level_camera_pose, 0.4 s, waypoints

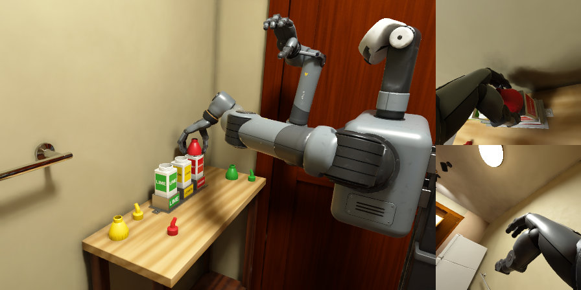R 176 -52 927, -47 32 -82, -27 -94 -21, 68, tips 17 4 124, 27 89 125, 6 89 125, -16 89 121. L -78 359 1145, 0 100 0, 100 0 -4, 58, tips 17 -9 124, 27 -84 125, 6 -84 125, -16 -84 121. Base. Camera 521, 1 28 96, 100 -4 0
R544487482453532418473406479068t500500500i500500500m500500500r500500500 L481590536500600500600500496058t500500500i500500500m500500500r500500500 B500500500

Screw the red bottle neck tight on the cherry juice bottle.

R544487482453532418473406479069i500499500 L481589536500600500600500495049t500495500i500505500m500505500r500505500
